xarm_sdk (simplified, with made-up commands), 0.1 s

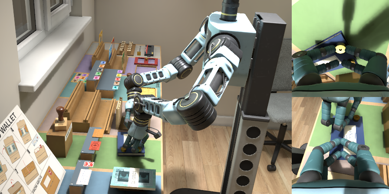R 379 140 44, -18 68 -71, 97 25 0, 0, tips 18 -6 130, 19 7 130, -19 8 130, -19 -5 130. L 366 244 14, 16 -5 -99, 30 95 0, 15, tips 19 16 109, 19 -16 109, -19 -10 106, -19 10 106. Base. Camera 207 1393 795, 10 -90 -42, -99 -13 6
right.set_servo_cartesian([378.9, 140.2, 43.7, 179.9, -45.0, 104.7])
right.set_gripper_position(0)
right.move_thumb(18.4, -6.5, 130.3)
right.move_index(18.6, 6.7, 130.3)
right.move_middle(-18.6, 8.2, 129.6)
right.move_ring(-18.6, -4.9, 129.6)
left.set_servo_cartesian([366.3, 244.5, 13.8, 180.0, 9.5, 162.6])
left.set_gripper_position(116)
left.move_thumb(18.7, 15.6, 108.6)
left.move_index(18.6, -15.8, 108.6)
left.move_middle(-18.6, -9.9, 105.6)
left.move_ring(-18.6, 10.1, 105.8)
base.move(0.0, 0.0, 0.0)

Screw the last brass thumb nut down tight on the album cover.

right.set_servo_cartesian([378.5, 139.7, 41.4, 180.0, -44.9, 104.6])
right.move_thumb(18.4, -5.1, 129.0)
right.move_index(18.6, 3.4, 128.7)
right.move_middle(-18.6, 6.2, 128.9)
right.move_ring(-18.6, -2.8, 128.6)
left.set_servo_cartesian([358.9, 234.1, 13.1, 179.7, 9.8, 125.5])
left.set_gripper_position(2)
left.move_thumb(18.7, 11.4, 106.4)
left.move_index(18.6, -9.7, 105.5)
left.move_middle(-18.6, -9.4, 105.1)
left.move_ring(-18.6, 10.4, 106.0)
base.move(-0.1, -0.1, 0.0)
